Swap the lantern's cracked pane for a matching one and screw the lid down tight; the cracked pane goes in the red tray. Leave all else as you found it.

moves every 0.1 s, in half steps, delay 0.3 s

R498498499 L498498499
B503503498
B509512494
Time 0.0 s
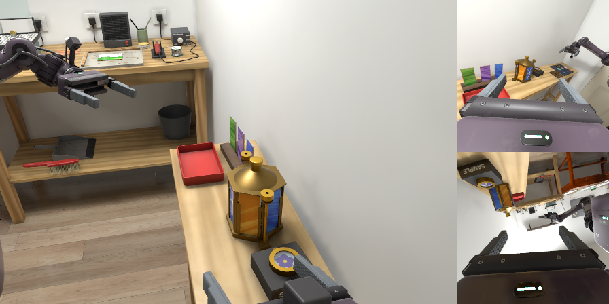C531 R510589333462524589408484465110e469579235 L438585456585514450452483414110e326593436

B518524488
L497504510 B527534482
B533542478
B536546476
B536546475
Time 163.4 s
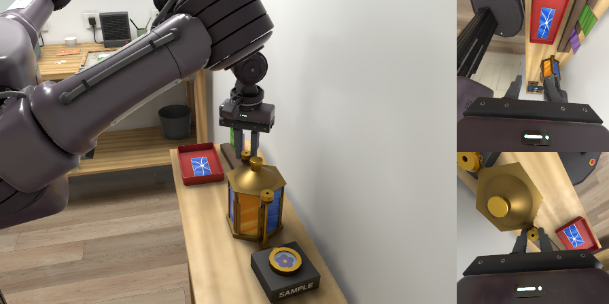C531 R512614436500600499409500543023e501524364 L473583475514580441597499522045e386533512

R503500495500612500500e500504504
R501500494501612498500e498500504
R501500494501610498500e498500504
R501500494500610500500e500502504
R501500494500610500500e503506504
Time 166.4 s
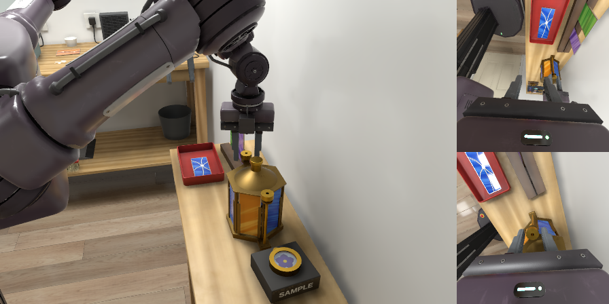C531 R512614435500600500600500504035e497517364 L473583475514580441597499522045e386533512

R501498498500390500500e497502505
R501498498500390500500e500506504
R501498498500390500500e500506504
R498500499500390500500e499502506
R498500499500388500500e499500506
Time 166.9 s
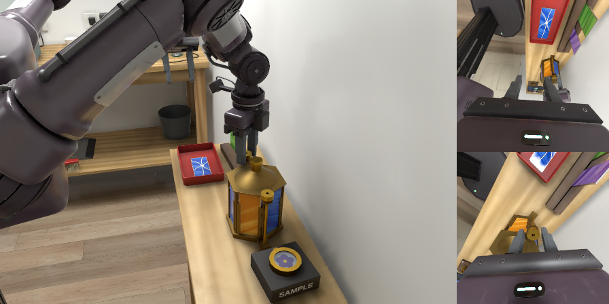C531 R512614435500600499547501588035e493513367 L473583475514580441597499522045e386533512

R499498497500390500500e500504504
R499498497500390500500e501506503
R499498497500390500500e500502504
R497498496500390500500e500500504
R496500498500390500500e501504503
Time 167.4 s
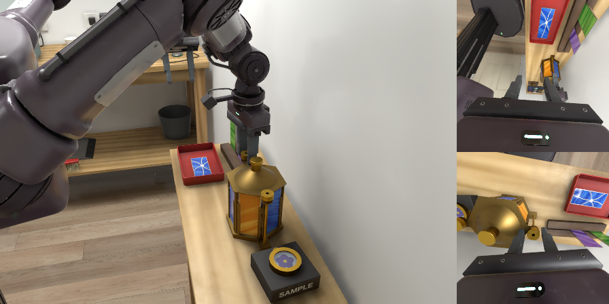C531 R512614436500600499447501585035e493513367 L473583475514580441597499522045e386533512

R496500498502388501500e497502505
R497498496500388500500e497498505
R497498496500390500500e500502504
R497500496500390500500e503506504
R497500496500390500500e500504504
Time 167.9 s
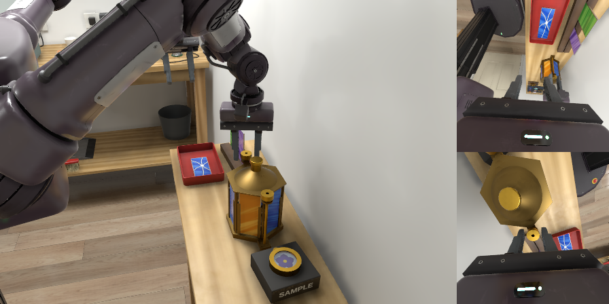C531 R512614436500600500400500497035e493512367 L473583475514580441597499522045e386533512

R499498497500396500465e500502504
R499498497500434500500
R499498497500476500500
R497498496
hold
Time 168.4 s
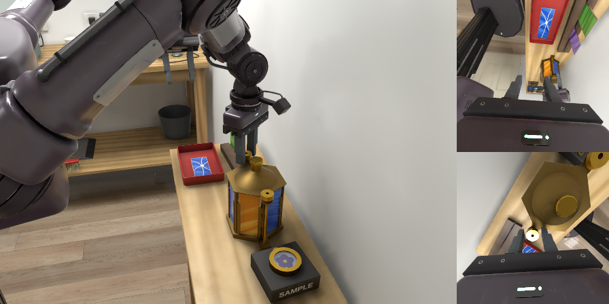C531 R512614436500600500451501413035e493512366 L473583475514580441597499522045e386533512

hold
hold
hold
R497498496500546500500
R499498497500592500500
R499498497500610500500
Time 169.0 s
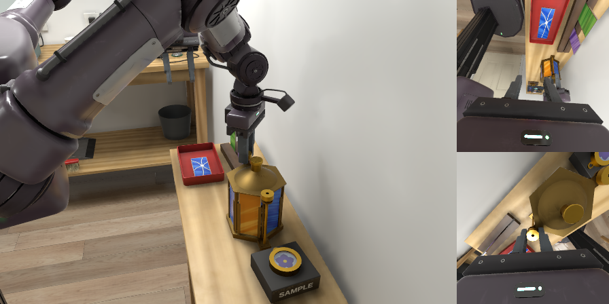C531 R512614436500600500460500408023e493512366 L473583475514580441597499522045e386533512

R499498497500612500500
R499498497500612500500
R501498498502610501500
R502500496502610501500
R502500496500610500500
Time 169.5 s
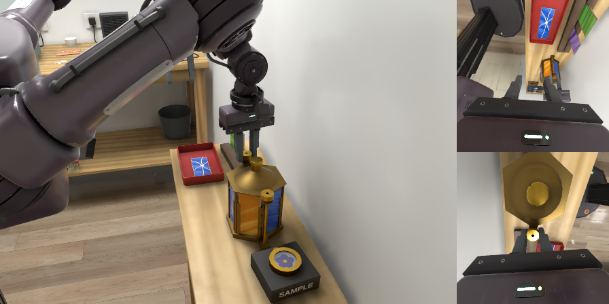C531 R512614436500600500404500470023e497517365 L473583475514580441597499522045e386533512

R502500496500612500500e505512504
R502498496501612498500e500504504
R503498495501610498500e498500504
R503500495500610500500e497498505
R503500495500610500500e500502504
